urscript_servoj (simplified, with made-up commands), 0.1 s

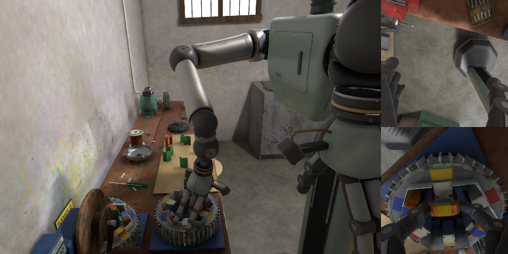R joints 87 -3 -120 95 -67 -11 139, 422 29 89, 12 -9 -99, 64 77 1, 40, tips 0 -30 145, 23 104 128, 0 27 146, -23 101 131. L joints 18 137 -21 135 -57 31 -141, 303 451 400, 0 0 -100, 0 -100 0, 126, tips 0 76 145, 23 -74 147, 0 -74 147, -23 -74 147. Torso joints 815. Base. Camera 529 684 649, -13 -92 -38, -99 16 -4
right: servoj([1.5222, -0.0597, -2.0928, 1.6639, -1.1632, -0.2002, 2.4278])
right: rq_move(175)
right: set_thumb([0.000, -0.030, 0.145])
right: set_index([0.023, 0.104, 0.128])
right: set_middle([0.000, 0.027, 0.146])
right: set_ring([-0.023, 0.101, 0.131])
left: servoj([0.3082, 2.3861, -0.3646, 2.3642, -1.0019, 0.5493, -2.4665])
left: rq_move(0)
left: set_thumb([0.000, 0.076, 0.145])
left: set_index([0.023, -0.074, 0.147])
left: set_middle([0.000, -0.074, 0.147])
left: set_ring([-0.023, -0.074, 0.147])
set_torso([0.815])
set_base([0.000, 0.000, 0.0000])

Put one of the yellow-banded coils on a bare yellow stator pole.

right: servoj([1.5033, -0.0724, -2.1219, 1.6401, -1.1323, -0.2120, 2.4182])
right: rq_move(205)
right: set_thumb([0.000, -0.013, 0.141])
right: set_middle([0.000, 0.004, 0.138])
right: set_ring([-0.023, 0.103, 0.128])
left: servoj([0.3048, 2.3803, -0.3692, 2.3668, -0.9993, 0.5390, -2.4647])
set_torso([0.819])
